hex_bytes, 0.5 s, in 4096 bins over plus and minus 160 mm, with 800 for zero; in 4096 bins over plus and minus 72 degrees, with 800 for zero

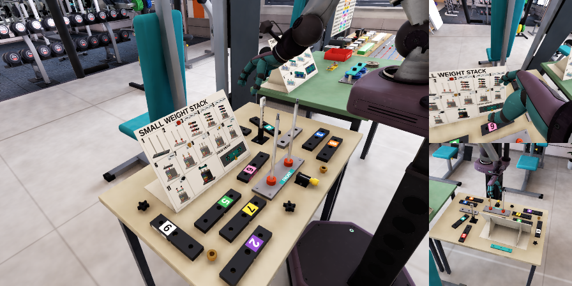R 95 300 769, -46 87 -16, -30 1 95, 81, tips 15 0 124, 24 95 125, 6 98 125, -10 40 66, -21 40 59. Base. Camera 640, -3 56 83, 100 5 0

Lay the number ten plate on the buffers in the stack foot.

6B7DA275593771452D56980284D8017FE7C08048067C1800800800800800800800800800800
